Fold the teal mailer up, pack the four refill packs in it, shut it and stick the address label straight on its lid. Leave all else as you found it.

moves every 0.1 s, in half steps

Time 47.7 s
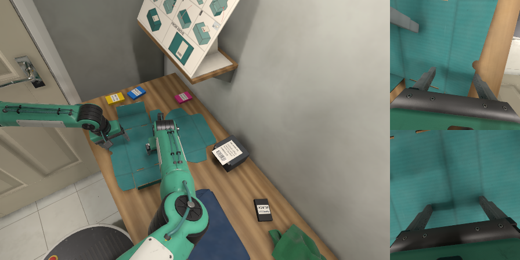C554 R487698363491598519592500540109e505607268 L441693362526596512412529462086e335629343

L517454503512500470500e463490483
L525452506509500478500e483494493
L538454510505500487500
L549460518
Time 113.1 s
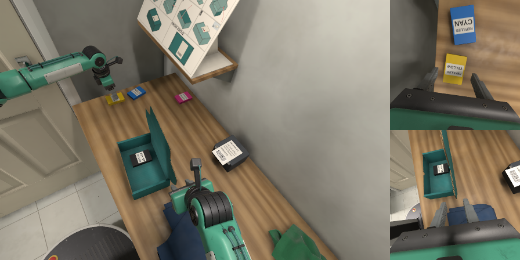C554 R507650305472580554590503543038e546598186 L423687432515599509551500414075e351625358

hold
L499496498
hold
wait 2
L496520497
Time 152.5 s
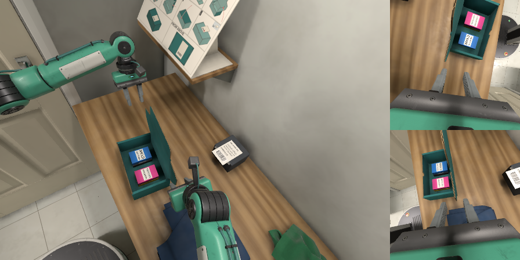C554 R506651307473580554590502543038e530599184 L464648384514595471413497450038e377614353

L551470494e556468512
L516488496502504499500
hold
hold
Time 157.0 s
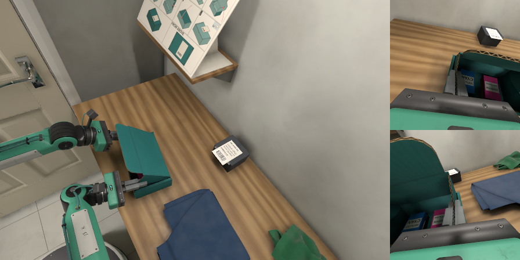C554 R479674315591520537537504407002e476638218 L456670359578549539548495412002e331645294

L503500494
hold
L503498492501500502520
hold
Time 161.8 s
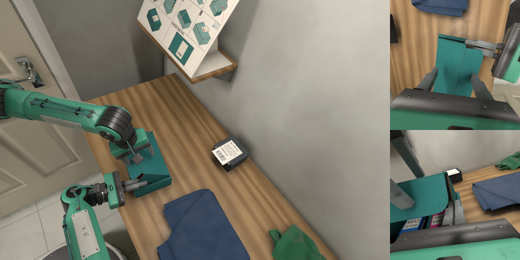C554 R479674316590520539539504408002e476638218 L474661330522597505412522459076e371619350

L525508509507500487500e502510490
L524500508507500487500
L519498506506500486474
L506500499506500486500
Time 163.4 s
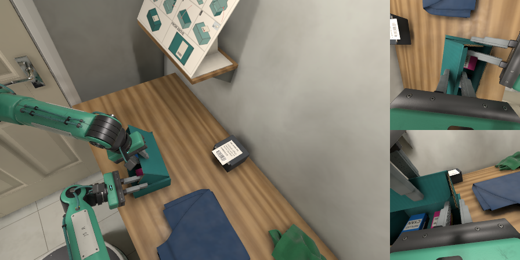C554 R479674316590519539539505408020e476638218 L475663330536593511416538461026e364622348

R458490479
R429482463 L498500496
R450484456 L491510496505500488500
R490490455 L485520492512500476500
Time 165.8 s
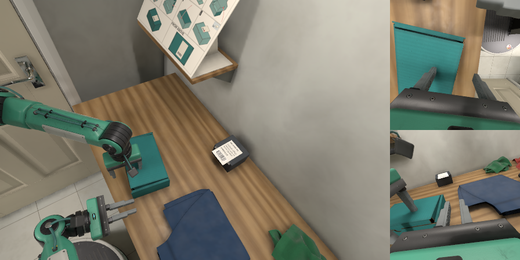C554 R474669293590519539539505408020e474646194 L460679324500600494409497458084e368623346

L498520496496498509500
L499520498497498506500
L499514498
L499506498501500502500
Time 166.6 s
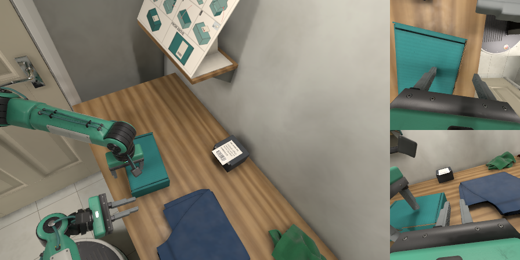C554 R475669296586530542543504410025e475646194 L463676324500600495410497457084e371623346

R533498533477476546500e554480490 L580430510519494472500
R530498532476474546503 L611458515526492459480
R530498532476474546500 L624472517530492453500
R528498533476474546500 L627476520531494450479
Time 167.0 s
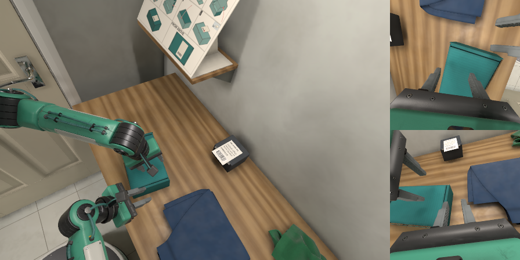C554 R483669303560564548558506419028e486641192 L487667328529595514417532455055e379623345

R526498532477474546500e554468517 L626482518531494450500
R525496530476474546505e553464524 L627486520531492450492
R525496527476476546500e547462530 L625494519531492450500
R499498498500500500500e501500502 L499498498500500500500
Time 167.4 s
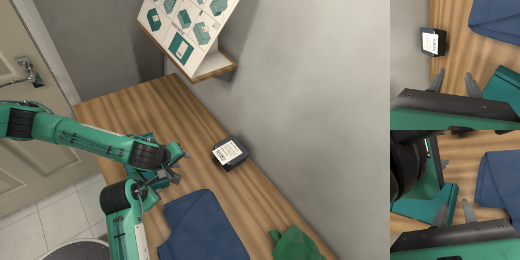C554 R489668310530585544568513428033e497634197 L512665331554577533434564460047e390626337

hold
hold
hold
hold
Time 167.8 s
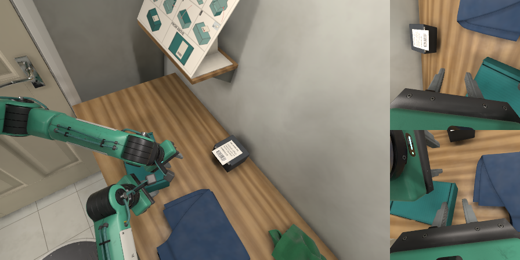C554 R486668308538580546567510426033e495636195 L504665331548583528428556458047e387625340

R504500491499500503503 L504500498500500500489
R513494460494496514500 L499498498
R522490425489490526500
R532490409486488530500e551472420
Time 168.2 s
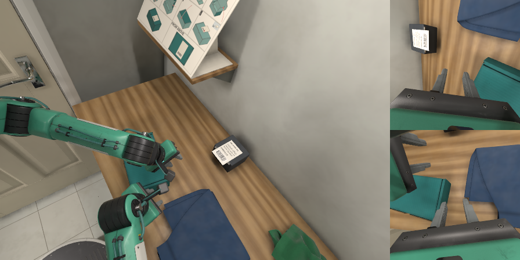C554 R490667298525587542568515429036e499635187 L504665331548583528428556458036e387625340

R534488408485490532500e550466422 L507498496503500496500
R534488408483490533500 L543498505511498483500
R528488416484490531500 L579496513520496469500
R516490449492494520500 L596496516524494463500
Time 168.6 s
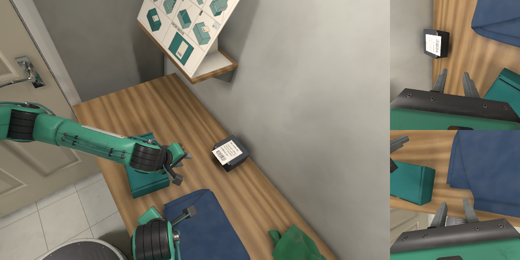C554 R497665279502594534569523432036e508627171 L517664333560571537439570463036e391627337

R506496481 L597500517525494462500
L592510517524494463500
L586520518521496467500
L575538522516498478500
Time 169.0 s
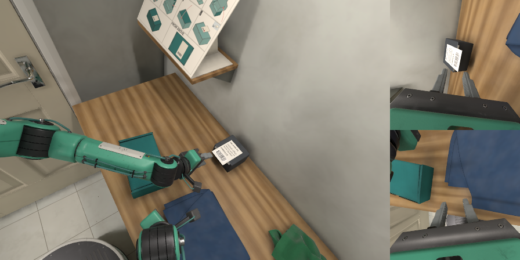C554 R497665278500594534569524432036e509626168 L537668337573548550461588473036e403630325

L558550524508500489500
L529534517
L505510506501500497500
hold
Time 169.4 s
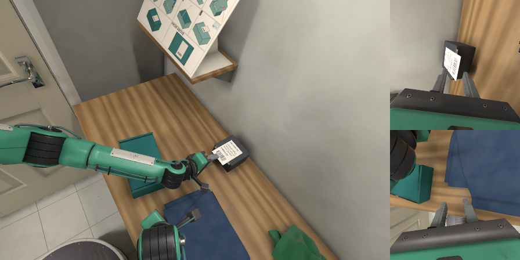C554 R497665278500594534569524432036e509626168 L543674340574544551464590476036e411629319

hold
hold
hold
R498500501 L498498501
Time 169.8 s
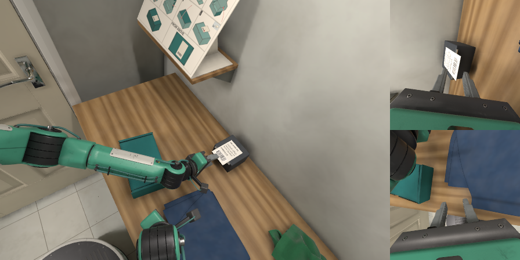C554 R497665278500594534569524432036e509626168 L543674340574544551464590476036e410629319

R496498502 L496498505
hold
hold
hold
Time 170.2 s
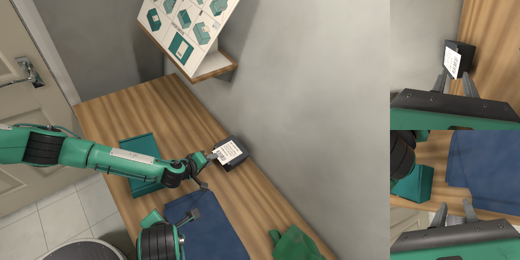C554 R497665279500594534569524432036e509627169 L543674340574544551464590476036e410629320

L513510511
L526520525
L534516530
L534508527
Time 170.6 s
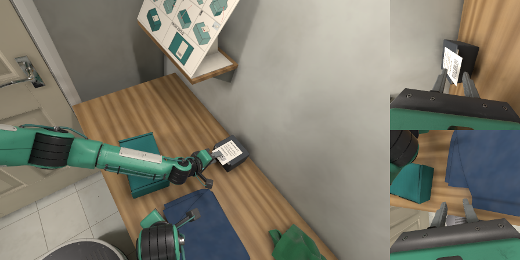C554 R497665279500594534569524432036e509627169 L549678346574544551464590476036e417626317

L522502516
hold
hold
L496496502500500500464
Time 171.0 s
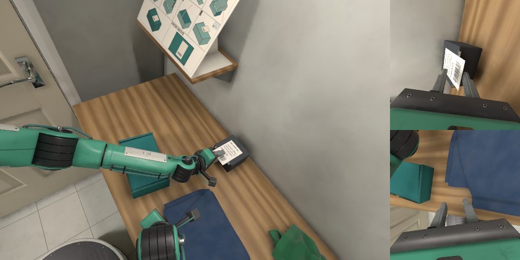C554 R497665279500594534569524432036e509627169 L551678347574544551464590476036e421624316

L496498502
hold
hold
hold
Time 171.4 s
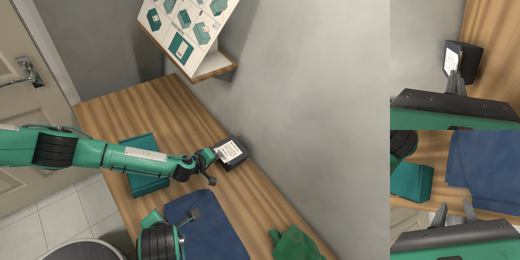C554 R497665279500594534569524432036e509626169 L552678347575543551464590476000e421624316

hold
L494488497
L490472494
L478442489
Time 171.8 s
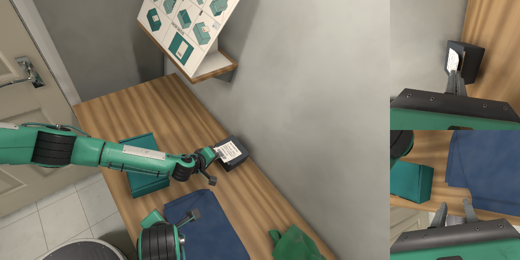C554 R497665279500594534569524432036e509627169 L550674346574544551464590476000e419624317

L462426484e453506544
L440440479501502497500e434514547
L422464480502504495500
L412482482503506494500
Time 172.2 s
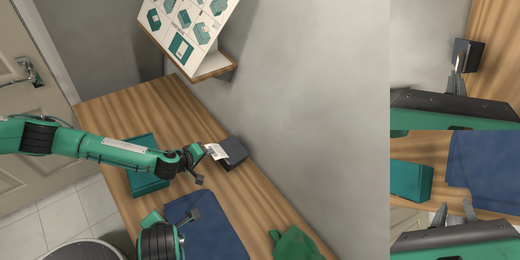C554 R497665279500594534569524432036e509627169 L536663342576542549465591477000e404628327

L409490484505506493500
L408496483504506491500
R497500499 L408498483504508491500
L406498483505508493500
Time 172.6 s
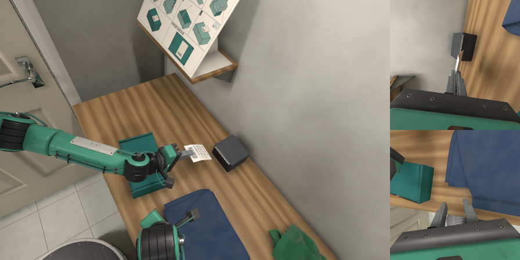C554 R497665279500594534569524432036e509627169 L516662339581536547469593482000e382633332

L406498483505506493500
L408500483503506492500e409500511
R498498505500498500500 L409502482503508492500
R495500534498496501500 L409504482505508493500
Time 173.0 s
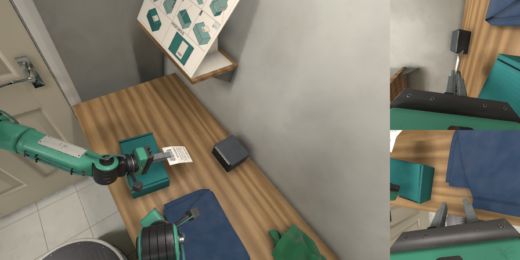C554 R497665280500594534570524433036e509627169 L496662335585530543474595486000e361633334

R491502565498496501500 L408506483505506493500
R488504581498494501500 L409506484505506493500
R489504582 L408504483504506491500e413482498
R489502580500494500500 L408504480503508492500e415476497
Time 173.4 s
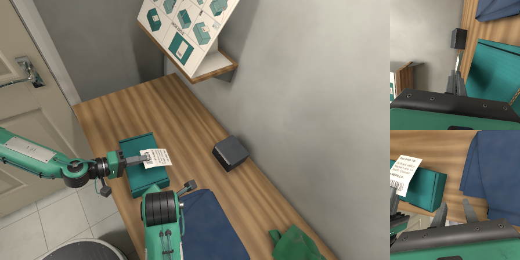C554 R494666298497595532572524435036e507628186 L475664331589524540479597490000e341631333

R489502578500494500500 L416504481503508494500e422476493
R489502578500494500500 L449500488
R490502573500494500500 L484500495
R496500545
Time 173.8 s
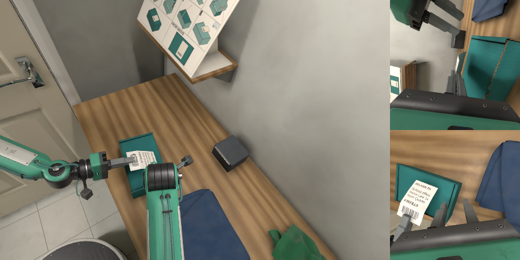C554 R492667315496595531575524438036e504627204 L466665330590521538480598492000e329627333

R500498513500500500500
hold
hold
hold
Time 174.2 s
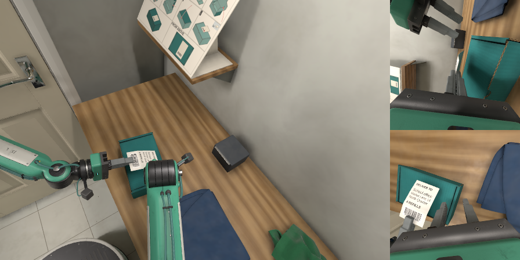C554 R492667315496595531575524438036e504626206 L466665330590521538480598492000e329627332

hold
hold
R500498496
hold
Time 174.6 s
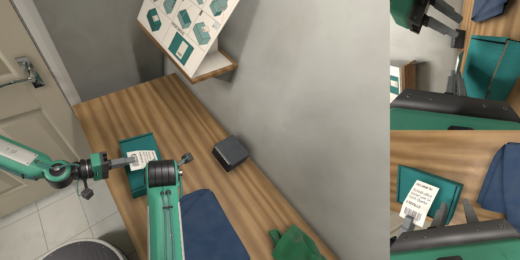C554 R492667315496595531575524438036e504626206 L466665330590521538480598492000e329627332

hold
hold
R499502516495516503500 L500506500
R498506535488530506500e480492558 L502516504
R494506541485536506500e475488569 L501518506
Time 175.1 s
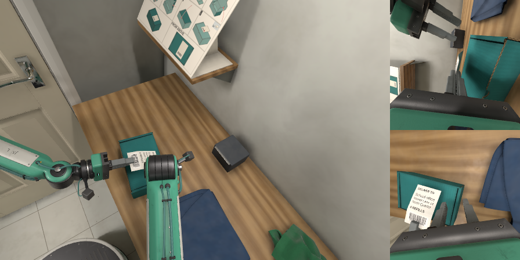C554 R492668319496596527567523429036e502626212 L466667330590521538480598492000e330628332

R496506540485538506500 L500518504
R497506538485536506500 L498518501
R497506538485534506500 L499518498
R492510536488522502500 L498518496
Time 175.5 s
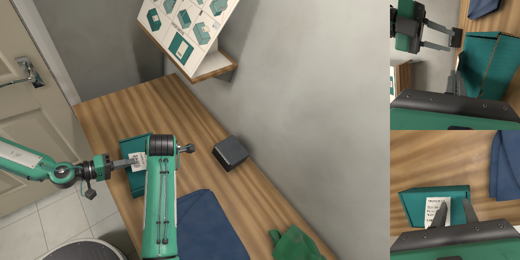C554 R491670328498599516543515411036e495623226 L466671331590521538480598492000e330629330

R486516534487510497500 L496518497
R483516533488504495500 L495518496
R483516532490502494500 L495518496
R483518532490500494500 L495518496
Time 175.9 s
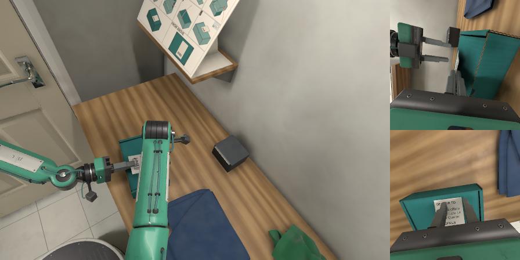C554 R488674336501600506539506408036e487618239 L466676331590521538481598492000e330630328

R483518529491500496500 L495516496
R490528516494500497500
R497536504 L498502496
R500524496
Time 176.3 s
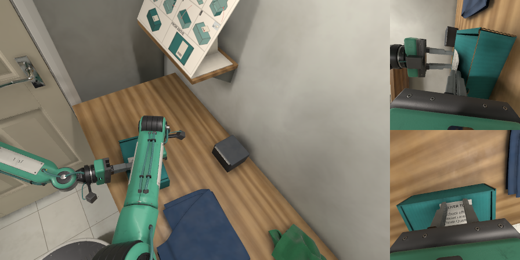C554 R485681341503600501539499408036e481614248 L465678331590521538481598492000e330631327

hold
hold
R500506496500500500500
L498498496502502499510
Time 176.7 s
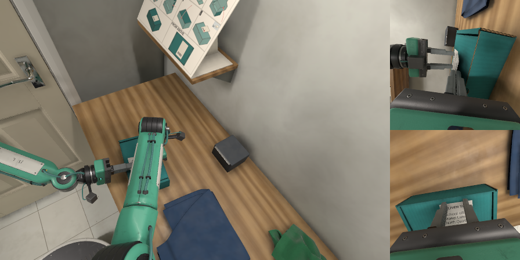C554 R485681341503600502539500408036e481614247 L465678331590521539481598491000e330631327

L498494496
L498490496
hold
L494496497
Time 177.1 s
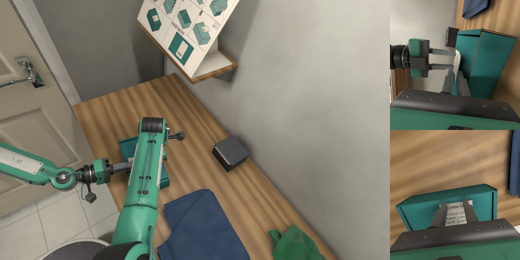C554 R485681341503600502539501408036e481614247 L465677331590521538481598492010e330631328

L478496489
L458498479
L446502469498500505503e462480501
L444512466495500512490e466480504
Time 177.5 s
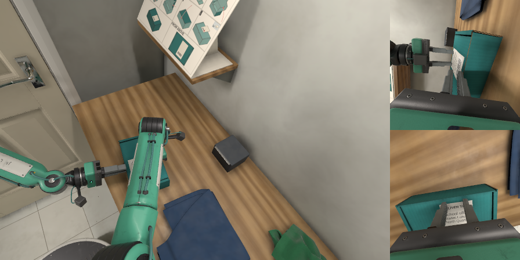C554 R485681341503600502539501408036e481614247 L457677327590523538479597492011e324628327

L467530479491498518500e488490506
L492548493490498523500
L513546504491500522500
L522536509495500516500
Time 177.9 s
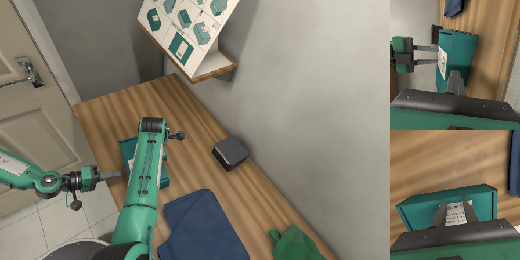C554 R485681341503600502539501408036e481614247 L453686325585538536465592485000e324627329

L524522508497500508500
R496506493 L520510508
R479506486 L511500503
R456508476
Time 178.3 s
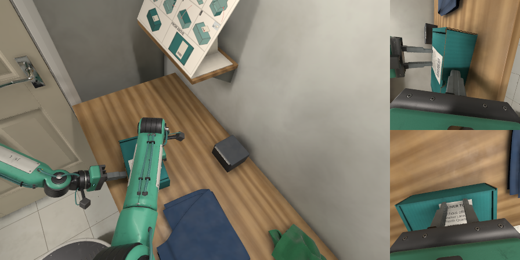C554 R484681340504600502539501408036e481615246 L457689326584542536461591484000e328629330

R442508471e493524479
R441508472
R441508472
R438506471
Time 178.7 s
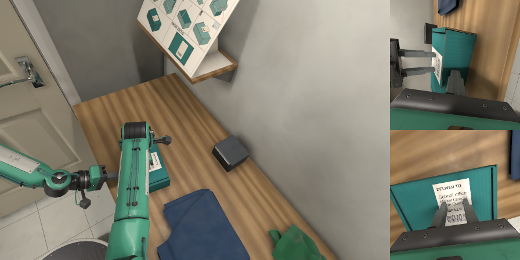C554 R473681336505600503539501408036e479621241 L457689326583542536461591484000e328629330

R438506471 L505498502
R445506472
R465504480
hold
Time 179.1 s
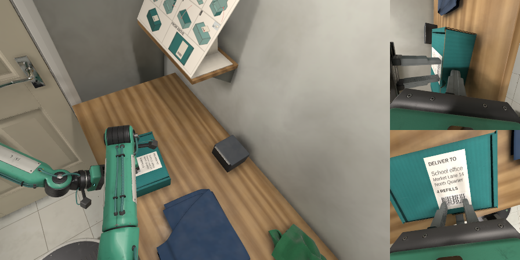C554 R463682331504600502539500408036e477625238 L457689326583542536461591484000e329629330

hold
hold
R503462485500498500503 L485486492500500500525
R511422469504498498509e540500477 L469470489500500500540
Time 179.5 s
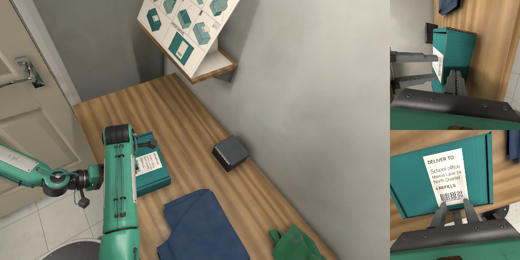C554 R463676329504600503539501408045e478625237 L455687326583542536461591484012e328628330

R531420446509500495500 L458456497499500503540
R543440422510500493507 L454446510497500504529
R551450411512498492500 L452438525498500505500
R551454411513498491508 L451436536497500508508
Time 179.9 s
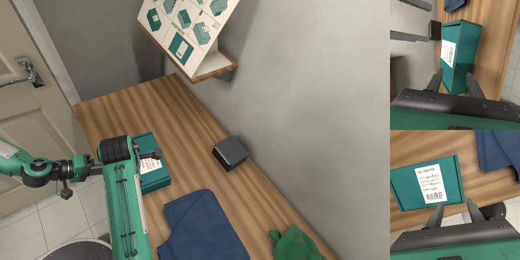C554 R473664313510599511540507409060e490629222 L445675330582546535458589482060e319617337

R551456411512500489500e557506410 L454436542497500508500
R546458415511500490500e552500417 L458438540497500506500
R529472447506500495500e530498449 L473462523
R510488479
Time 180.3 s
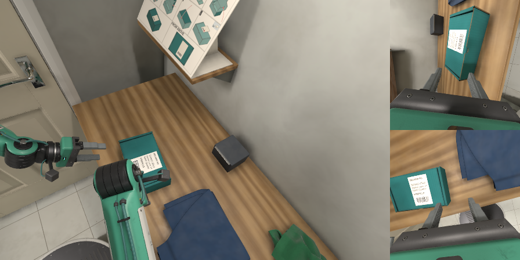C554 R480657299515597518541511409060e500630205 L438666337580550534454587480060e312601346

R501496497500500500500
L500500500
R501498497
hold
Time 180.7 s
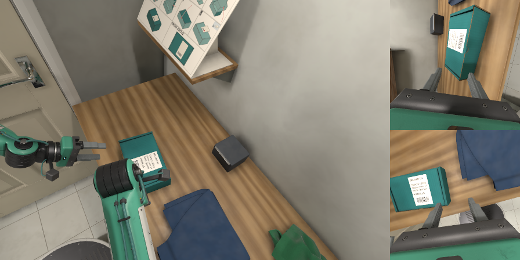C554 R480657300515597518541510409060e500630205 L438666337580550534454587480060e312601346

hold
hold
hold
hold
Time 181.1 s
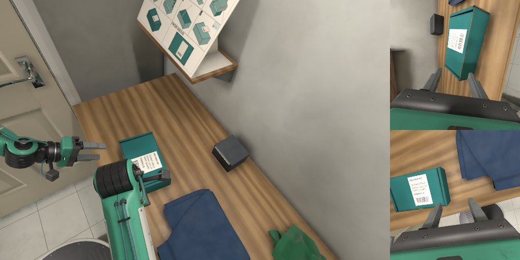C554 R480657300515597518541510409060e500630205 L438666337580550534454587480060e312601346

hold
hold
hold
hold
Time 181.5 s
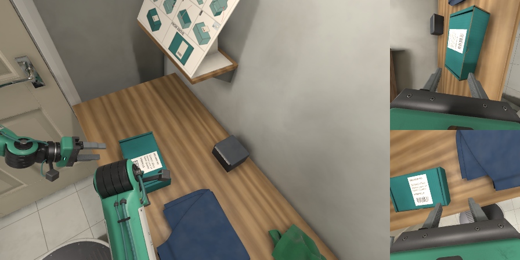C554 R480657300515597518541510409060e500630205 L438666337580550534454587480060e312601346

done
